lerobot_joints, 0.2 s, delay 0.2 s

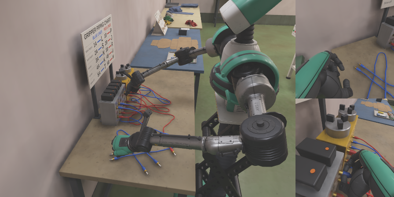R joints 59 29 -76 80 23 -95 150, 585 -212 105, 47 4 -88, -2 -100 -5, 1, tips 17 35 107, 19 57 110, 7 45 63, -10 43 56, -22 42 51. L joints 70 92 -91 111 107 -26 11, 434 322 180, -1 -50 -87, -100 3 -1, 13, tips 18 -27 106, 17 -67 108, 6 -43 74, -10 -40 66, -22 -39 59. Torso joints 390. Base. Camera 232 951 818, 16 -84 -53, -98 -18 0
{"right_j1.pos": 59.3, "right_j2.pos": 29.4, "right_j3.pos": -76.0, "right_j4.pos": 79.5, "right_j5.pos": 22.9, "right_j6.pos": -95.0, "right_j7.pos": 150.4, "right_grip.pos": 1, "right_thumb_x.pos": 17.1, "right_thumb_y.pos": 35.1, "right_thumb_z.pos": 107.3, "right_index_x.pos": 18.6, "right_index_y.pos": 56.7, "right_index_z.pos": 109.8, "right_middle_x.pos": 6.5, "right_middle_y.pos": 44.6, "right_middle_z.pos": 63.2, "right_ring_x.pos": -10.2, "right_ring_y.pos": 42.8, "right_ring_z.pos": 56.2, "right_little_x.pos": -22.2, "right_little_y.pos": 41.7, "right_little_z.pos": 51.2, "left_j1.pos": 70.4, "left_j2.pos": 91.8, "left_j3.pos": -90.9, "left_j4.pos": 110.9, "left_j5.pos": 106.7, "left_j6.pos": -26.5, "left_j7.pos": 11.3, "left_grip.pos": 14, "left_thumb_x.pos": 17.6, "left_thumb_y.pos": -27.0, "left_thumb_z.pos": 106.0, "left_index_x.pos": 17.2, "left_index_y.pos": -66.9, "left_index_z.pos": 108.0, "left_middle_x.pos": 6.3, "left_middle_y.pos": -43.4, "left_middle_z.pos": 74.2, "left_ring_x.pos": -9.9, "left_ring_y.pos": -40.2, "left_ring_z.pos": 65.8, "left_little_x.pos": -21.7, "left_little_y.pos": -39.3, "left_little_z.pos": 59.2, "t1.pos": 390.2, "forward.pos": 0.0, "left.pos": 0.0, "turn_left.pos": 0.0}

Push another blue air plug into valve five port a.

{"right_j1.pos": 59.2, "right_j2.pos": 29.6, "right_j3.pos": -76.1, "right_j4.pos": 79.9, "right_j5.pos": 22.9, "right_j6.pos": -95.3, "right_j7.pos": 150.5, "right_grip.pos": 3, "right_thumb_x.pos": 17.1, "right_thumb_y.pos": 32.8, "right_thumb_z.pos": 107.4, "right_index_x.pos": 18.3, "right_index_y.pos": 58.8, "right_index_z.pos": 109.8, "right_middle_x.pos": 6.6, "right_middle_y.pos": 44.7, "right_middle_z.pos": 63.2, "right_ring_x.pos": -10.5, "right_ring_y.pos": 42.2, "right_ring_z.pos": 55.8, "right_little_x.pos": -21.8, "right_little_y.pos": 41.8, "right_little_z.pos": 51.3, "left_j1.pos": 70.4, "left_j2.pos": 91.8, "left_j3.pos": -90.9, "left_j4.pos": 110.9, "left_j5.pos": 106.7, "left_j6.pos": -26.5, "left_j7.pos": 11.3, "left_grip.pos": 14, "left_thumb_x.pos": 17.6, "left_thumb_y.pos": -26.8, "left_thumb_z.pos": 106.3, "left_index_x.pos": 17.1, "left_index_y.pos": -67.1, "left_index_z.pos": 108.1, "left_middle_x.pos": 6.2, "left_middle_y.pos": -43.4, "left_middle_z.pos": 74.1, "left_ring_x.pos": -9.9, "left_ring_y.pos": -40.2, "left_ring_z.pos": 65.6, "left_little_x.pos": -21.5, "left_little_y.pos": -39.3, "left_little_z.pos": 59.3, "t1.pos": 390.2, "forward.pos": -0.3, "left.pos": 0.0, "turn_left.pos": 0.0}
